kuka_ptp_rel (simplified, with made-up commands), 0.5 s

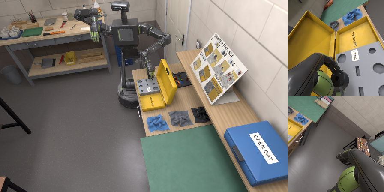R joints -17 134 60 103 -67 83 -131, 406 -213 505, 0 0 -100, 100 0 0, 96, tips 15 -12 123, 21 106 124, 4 106 125, -13 107 122, -28 104 102. L joints 91 46 -101 103 51 -83 97, 542 252 130, -1 0 -100, -82 -57 0, 43, tips 15 -16 124, 24 -73 125, 6 -75 125, -10 -43 56, -22 -42 51. Torso joints 423. Base. Camera 2005 266 1397, -68 -4 -73, 0 100 -6

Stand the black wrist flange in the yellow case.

R: PTP_REL {A1 0.05, A2 -0.11, A3 -0.03, A4 0.20, A5 -0.05, A6 -0.04, A7 0.10}
L: PTP_REL {A1 -3.38, A2 -4.66, A3 0.61, A4 -19.47, A5 0.81, A6 10.42, A7 -10.41}
L: GRIP(28.2)
